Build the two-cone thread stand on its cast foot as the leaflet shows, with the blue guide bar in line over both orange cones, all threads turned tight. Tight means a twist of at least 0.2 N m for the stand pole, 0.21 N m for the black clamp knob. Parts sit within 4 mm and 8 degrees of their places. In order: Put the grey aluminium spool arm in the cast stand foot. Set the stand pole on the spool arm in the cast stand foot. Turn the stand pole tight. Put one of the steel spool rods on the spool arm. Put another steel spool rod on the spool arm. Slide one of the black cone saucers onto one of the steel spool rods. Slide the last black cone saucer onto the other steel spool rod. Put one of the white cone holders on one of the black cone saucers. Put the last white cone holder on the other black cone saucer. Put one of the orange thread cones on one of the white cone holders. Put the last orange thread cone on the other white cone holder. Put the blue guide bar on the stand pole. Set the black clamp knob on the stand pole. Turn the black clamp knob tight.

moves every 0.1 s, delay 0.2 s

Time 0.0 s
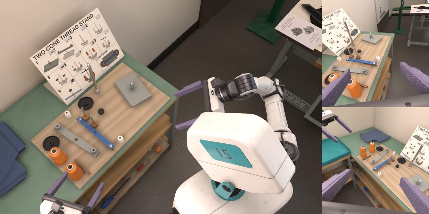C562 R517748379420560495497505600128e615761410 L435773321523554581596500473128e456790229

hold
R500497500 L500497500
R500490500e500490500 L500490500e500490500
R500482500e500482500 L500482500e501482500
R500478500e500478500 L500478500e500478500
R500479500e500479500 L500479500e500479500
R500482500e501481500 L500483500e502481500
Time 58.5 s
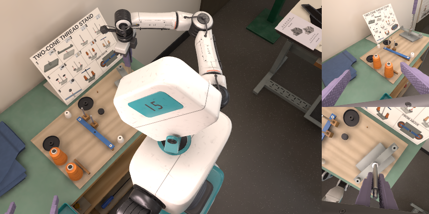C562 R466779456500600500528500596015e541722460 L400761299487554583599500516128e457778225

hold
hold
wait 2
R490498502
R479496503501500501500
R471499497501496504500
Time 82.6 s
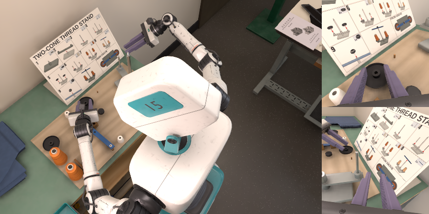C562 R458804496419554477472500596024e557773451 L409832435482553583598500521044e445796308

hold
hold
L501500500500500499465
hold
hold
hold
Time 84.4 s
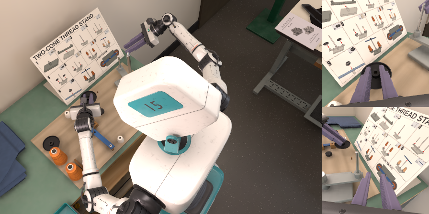C562 R458804496419554477472500596024e557773451 L419817437489553584599500513021e443795308

L546474504500515500500
L547474503500517500500
L548475503500518500500
L547476503500517500500
L545477502500515499500
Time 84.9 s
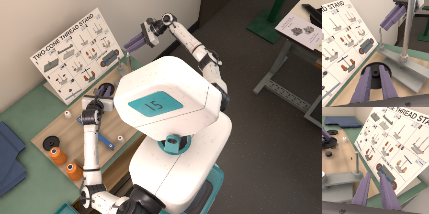C562 R458804496419554477472500596024e557772451 L444802439513553584599501484021e441791312

L541478502500513499500
L535481502500511500500
L530483502500508500500
L525486501500506500500
L520489501500505500500
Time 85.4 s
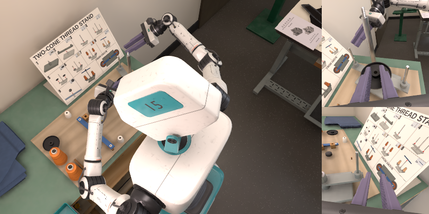C562 R458804496419554477472500596024e557772451 L465791440532553579593500463021e440786319

L511494501
Le503501503
L500500500500501500500
hold
hold
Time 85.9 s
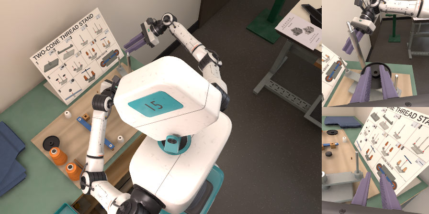C562 R458804496419554477472500596024e557773451 L471788441536553577591500458021e441785322

L509501495
L519503490
L522504489
L520503491
L517503492
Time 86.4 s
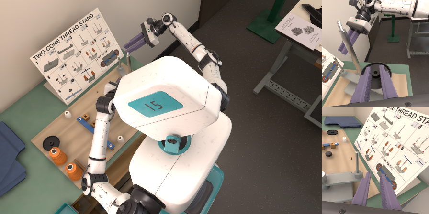C562 R458804496419554477472500596024e557773451 L477789437535553577591501458021e443788320

L512502494
L507504497
L502505499
L500506500
L500505500
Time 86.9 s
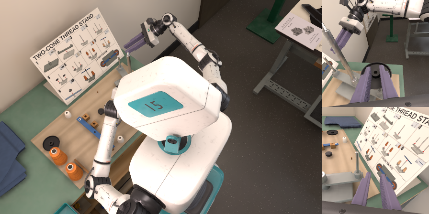C562 R458804496419554477472500596024e557773451 L483791435536553577591500458021e445790318

L500503500
hold
hold
hold
L500510500
L500522500
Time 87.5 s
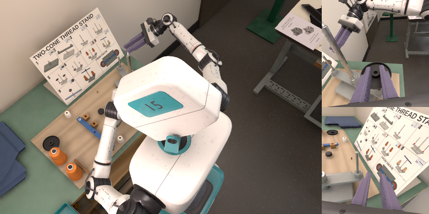C562 R458804496419554477472500596024e557773451 L483792435536553577591500458021e445791318

L500529500
L500532500e509511489
L500529500e509510491
L500525500
L500518500
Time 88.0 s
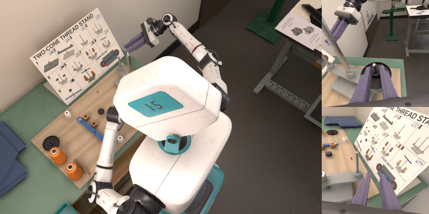C562 R458804496419554477472500596024e557772451 L483805435536553577591500458021e449796313

L500513500500500500513
hold
hold
L500501500
hold
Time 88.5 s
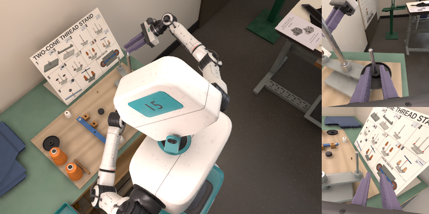C562 R458804496419554477472500596024e557773451 L483813435536553577591500458034e450797311

hold
R497490495500500500520 L495494491
R493480490500499500500 L490488481499499500500
R490472485500497500500 L484485472499496500500
R488468481500497500500 L480486467498493501500
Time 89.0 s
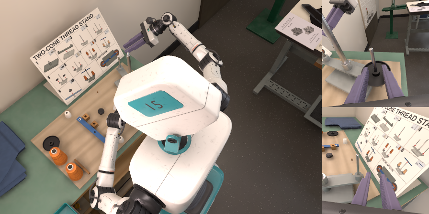C562 R457801494419554477472500596024e558772451 L481811432536553577591500458034e449797310

R485464476500497500500 L475487463496491501500
R482462472500496500500 L471487459495490501500
R480464470500496500500e488496503 L469489457496490501500
R478466468499497501500 L469491457496492501500
R476468466499497501500 L470493456496494501500
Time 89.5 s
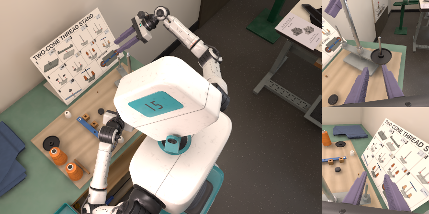C562 R449782482421555472466499594044e557768454 L468803412523558578596500472034e443798295

R476471465500497500500 L470495456496496501500e489492461
R475474463500497500500 L470497456497498501500e490489457
R473477462 L471499455497499500500e490485453
R472480461500499501500 L472501456497500500500e494482451
R472484460500498501500 L474503458
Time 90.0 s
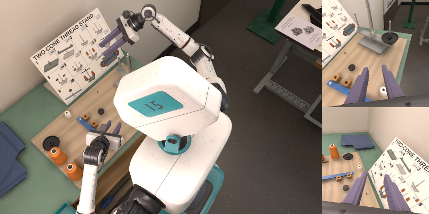C562 R434765460423555468461500592044e545766455 L451800385515563576598500481034e436793268

R471490460 L477506462
R470494459 L481507467499500500500
R470498458 L485508472
R471503459 L489508478499500500500
R471509460 L493505488
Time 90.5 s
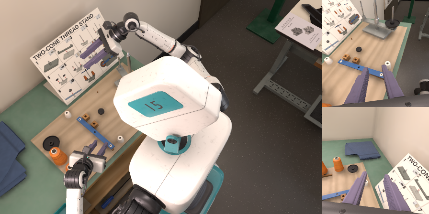C562 R419759439423554466460499591044e534765454 L440803366515565575598500481034e437784247

R471513460499500501500
R472518461e477514483 L499501500
R474522462500501500500
R475526464
R476529466500501501500
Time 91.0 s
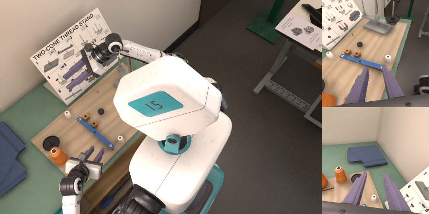C562 R403766417423554466460500591044e520770447 L437805362515566574598500481034e438779240

R478533469
R479535470
R481538472500501500500
R482540474
R484543476
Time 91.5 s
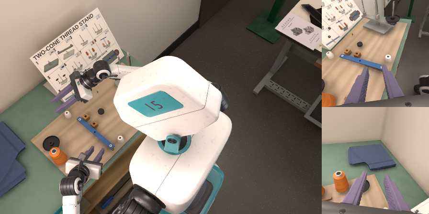C562 R390786397422553467461500592044e510779434 L437805362515566574598500481034e438779240

R486543478
R488542482
R490540485500501501500
R493537488
R495533490
